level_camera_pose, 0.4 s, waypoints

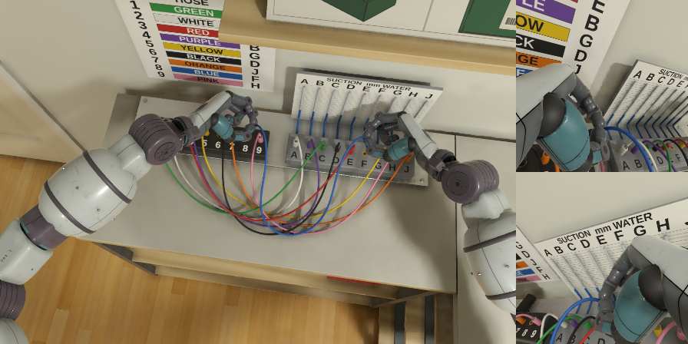R 244 945 431, -81 58 12, 15 0 99, 0, tips 23 50 134, 27 66 136, 9 56 78. L -14 946 465, 80 59 -12, -15 -1 -99, 0, tips 22 -49 134, 28 -66 135, 9 -56 78. Base. Camera 1094, -1 94 35, 100 1 0
R561736358419558512515500599000t500500500i500500500m500500500 L496736366580559488485499401000t500500500i500500500m500500500 B500500500

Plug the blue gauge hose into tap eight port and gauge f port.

R561738357418556512515500599000t503513493i502488494m500500499 L496739366581557488485500401000t503488494i502510494m500500499
